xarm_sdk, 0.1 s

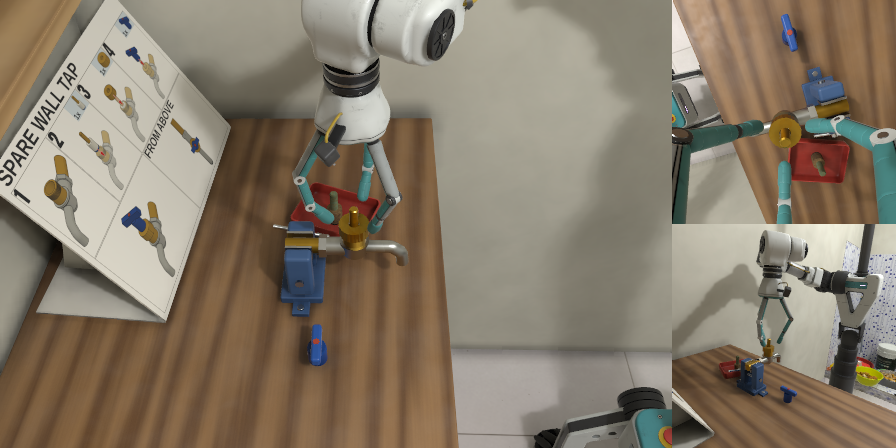R 665 -80 148, 0 0 -100, 69 -73 0, 53, tips 0 -33 199, 29 17 199, -27 17 199. Base. Camera 634 508 777, 6 -67 -74, -100 -5 -4
arm.set_servo_cartesian([665.1, -79.8, 147.8, -179.9, 0.1, 43.4])
arm.set_gripper_position(258)
arm.move_thumb(0.0, -32.7, 198.7)
arm.move_index(29.4, 17.0, 198.9)
arm.move_middle(-27.4, 16.8, 198.9)
base.move(0.0, 0.0, 0.0)

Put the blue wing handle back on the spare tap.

arm.set_servo_cartesian([668.4, -71.2, 178.5, -179.8, 0.1, 42.4])
arm.set_gripper_position(263)
arm.move_thumb(0.0, -32.8, 199.8)
arm.move_index(29.2, 16.8, 199.9)
arm.move_middle(-29.0, 16.7, 199.9)
base.move(0.1, 0.1, 0.0)
